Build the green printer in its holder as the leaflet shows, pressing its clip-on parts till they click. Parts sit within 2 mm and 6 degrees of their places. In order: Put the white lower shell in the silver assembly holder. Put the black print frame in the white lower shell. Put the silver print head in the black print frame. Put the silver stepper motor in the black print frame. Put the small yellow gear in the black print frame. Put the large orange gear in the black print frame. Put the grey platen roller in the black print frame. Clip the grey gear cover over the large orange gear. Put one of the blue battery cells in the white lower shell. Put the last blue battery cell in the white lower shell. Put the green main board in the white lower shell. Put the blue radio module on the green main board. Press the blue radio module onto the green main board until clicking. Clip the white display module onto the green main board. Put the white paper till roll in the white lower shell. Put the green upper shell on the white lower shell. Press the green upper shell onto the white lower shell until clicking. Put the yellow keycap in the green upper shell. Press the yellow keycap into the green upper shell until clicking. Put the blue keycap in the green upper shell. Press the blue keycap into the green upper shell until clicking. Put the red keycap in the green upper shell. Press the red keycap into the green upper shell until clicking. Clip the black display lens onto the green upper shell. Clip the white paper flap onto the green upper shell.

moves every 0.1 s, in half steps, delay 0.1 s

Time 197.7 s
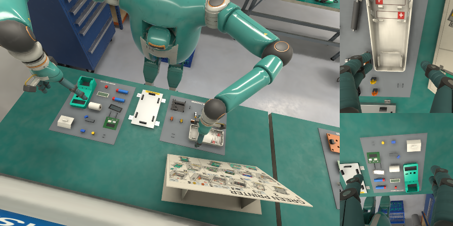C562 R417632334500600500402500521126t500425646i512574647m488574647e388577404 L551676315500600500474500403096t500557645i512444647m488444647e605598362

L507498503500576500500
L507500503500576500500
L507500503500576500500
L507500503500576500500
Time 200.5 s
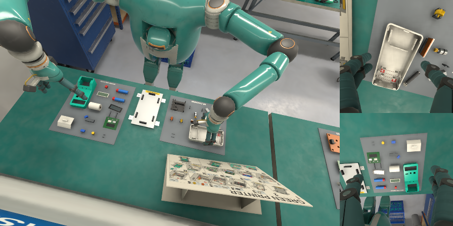C562 R417631334500600500402500521126t500425646i512574647m488574647e388577404 L559676318500600500484500599096t500557645i512444647m488444647e612598367

L504500499500424500500e498496498
L504500499502424500500
L504498499500424500500
L502500500500424500500
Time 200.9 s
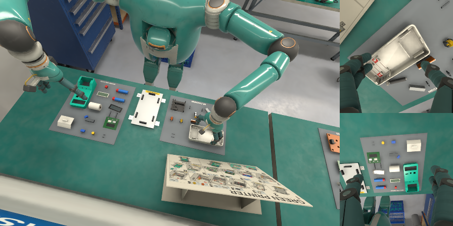C562 R417631334500600500402500521126t500425646i512574647m488574647e388577404 L560676318500600500432500573096t500557645i512444647m488444647e612598367

L504500499500424500500
L504500499500424500500e500494500
L504500499500424500500
L502500498500426500500
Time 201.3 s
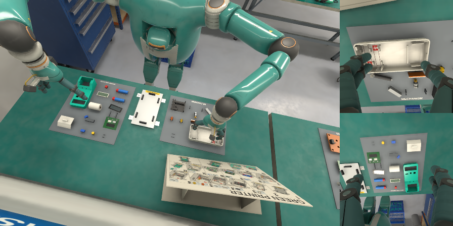C562 R417632334500600500402500521126t500425646i512574647m488574647e388577404 L561676317500600500403500524096t500557645i512444647m488444647e612597367

L504500499500426500500
L504500499500424500500
L504500499500424500500
L504500499500424500500e500494502
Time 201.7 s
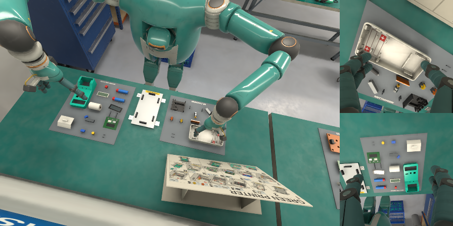C562 R417631334500600500402500521126t500425646i512574647m488574647e388577404 L561676317500600500406500467096t500557645i512444647m488444647e613597367

L504500499500424500500
L504500499500424500500
L504504499502424502500
L504502499500428502500
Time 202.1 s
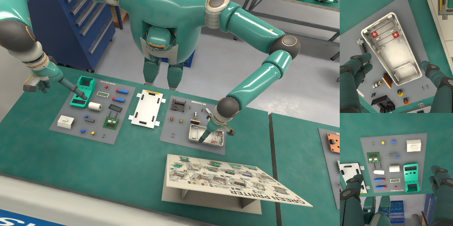C562 R417632334500600500402500521126t500425646i512574647m488574647e388577404 L562676317501600500440500420096t500557645i512444647m488444647e613597368

L504502499500436500500
L502502500500462500500e498494498
L500500500500488500500
hold
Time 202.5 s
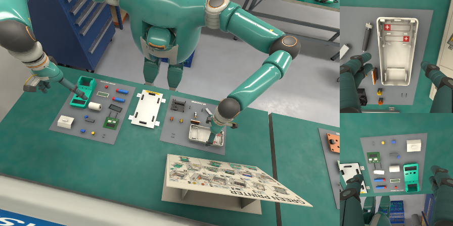C562 R417631334500600500402500521126t500425646i512574647m488574647e388577404 L563677317500600500480500402096t500557645i512444647m488444647e613596368

hold
L498520500
L498540500502500500500
L498542500
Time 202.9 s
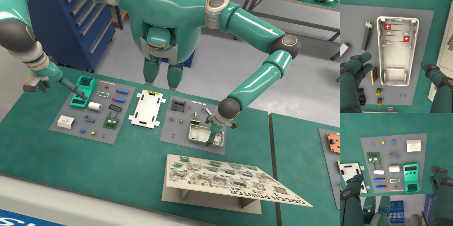C562 R417631334500600500402500521126t500425646i512574647m488574647e388577404 L563678317500600500481500402096t500557645i512444647m488444647e613597367

L500532500t500495501i500503500m500503500
L500516500t500487501i500511500m500511500
Lt500488500i500511500m500511500
L500500500i500511500m500511500
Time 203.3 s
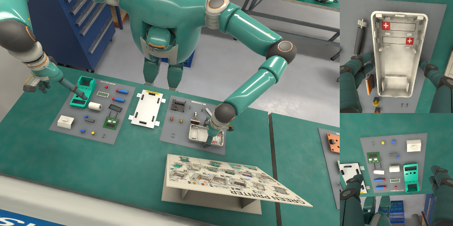C562 R417631334500600500402500521126t500425646i512574647m488574647e388577404 L563685317500600501481501402088t500552646i512448647m488448647e612600366

Lt500496500i500510500m500510500
Lt500506500i500501500m500501500
Lt500501501i500501500m500501500
Lt500495500i500502500m500502500
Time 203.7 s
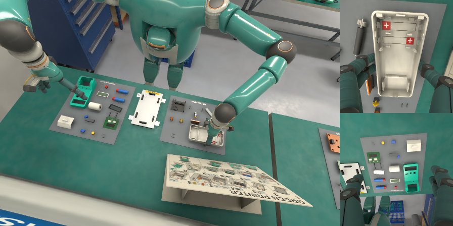C562 R417631334500600500402500521126t500425646i512574647m488574647e388577404 L563685317500600501481501402076t500549646i512456647m488456647e612600366

Lt500490499i500509499m500509499
L500498500
L500494500i500510499m500510499
L500490500t500491500
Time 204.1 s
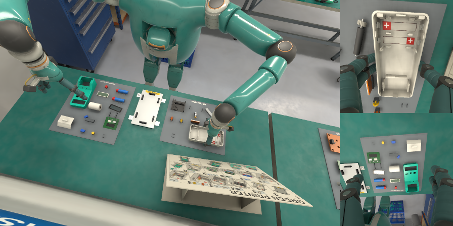C562 R417632334500600500402500521126t500425646i512574647m488574647e388577404 L563685317500600501481501402074t500548645i512457647m488457647e612600366

L500488500i500508500m500508500
L500484500
L500482500
L500480500
